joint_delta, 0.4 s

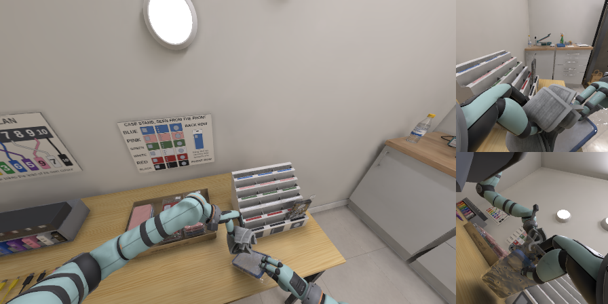R joints 23 62 -79 122 -92 -38 149, 301 -81 115, 46 63 -62, 38 49 78, 6, tips 13 30 104, 20 49 105, 6 48 106. L joints 32 34 -42 110 83 -65 49, 371 -9 153, -40 -52 -76, -80 60 2, 10, tips 8 -19 105, 18 -41 105, 3 -43 107. Torso joints 327. Base. Head 6 32. Camera 107 9 675, 82 9 -57, 11 -99 -1

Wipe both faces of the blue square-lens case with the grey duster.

R501497501500505503494494t502519492i498491497m498488494 L499502501501501500499490t509461483i496523487m502517490 B500500500 E500501
